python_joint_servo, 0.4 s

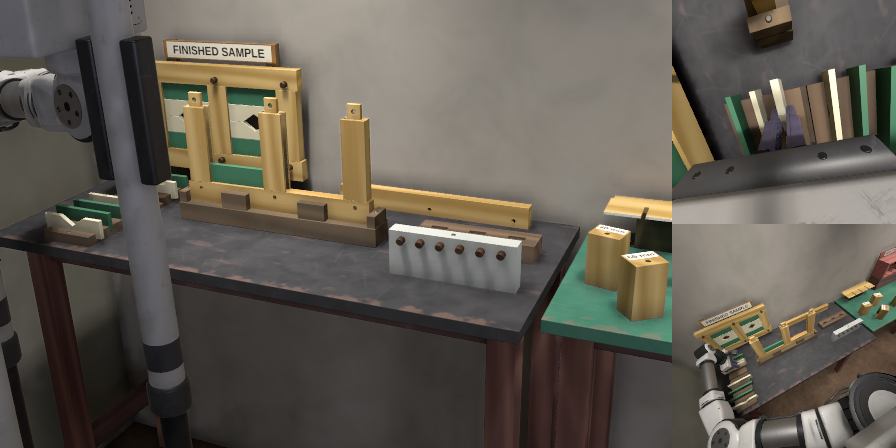R joints -78 82 91 74 83 88 94, 710 343 85, 1 -24 -97, -100 0 -1, 8. Torso joints 673. Base. Camera -643 -821 630, 82 43 -37, 45 -89 -4
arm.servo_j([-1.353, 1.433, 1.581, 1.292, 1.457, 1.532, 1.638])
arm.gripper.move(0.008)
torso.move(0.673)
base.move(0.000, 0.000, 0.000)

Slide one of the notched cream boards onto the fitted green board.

arm.servo_j([-1.427, 1.544, 1.492, 1.521, 1.357, 1.620, 1.462])
arm.gripper.move(0.000)
